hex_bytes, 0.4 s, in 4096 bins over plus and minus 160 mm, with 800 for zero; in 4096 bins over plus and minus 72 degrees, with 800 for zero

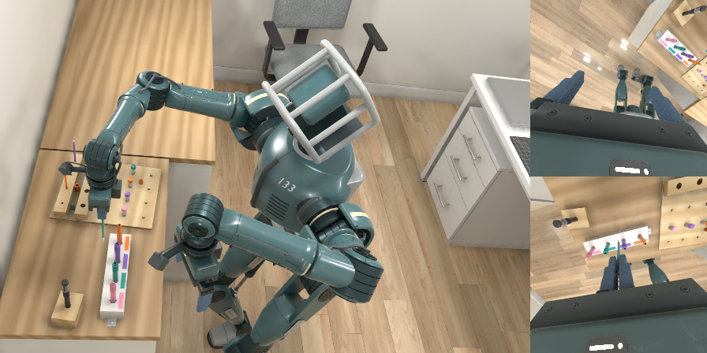R -190 1159 893, 0 100 0, -6 0 100, 4. L 39 978 612, 0 100 0, -42 0 91, 110. Base. Camera 1428, 14 72 68, 98 -19 0

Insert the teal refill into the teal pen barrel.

6725DD82C8047FD7EBFF3800800800800800800000800800800
